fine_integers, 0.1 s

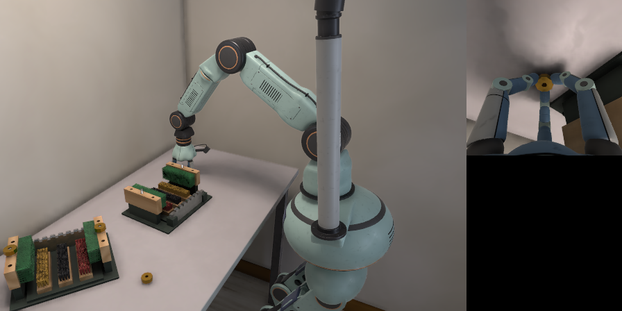R 522 -59 18, 0 -1 -100, -13 99 -1, 22, tips 0 -18 145, 16 10 145, -16 10 145. Base. Camera -184 966 714, 39 -81 -44, -90 -44 2
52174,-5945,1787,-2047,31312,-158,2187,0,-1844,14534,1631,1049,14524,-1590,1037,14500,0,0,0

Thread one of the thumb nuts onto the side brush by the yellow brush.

52174,-5944,1806,-2047,31311,-158,735,0,773,12948,-1493,-898,12105,1510,-959,12099,-5,5,0
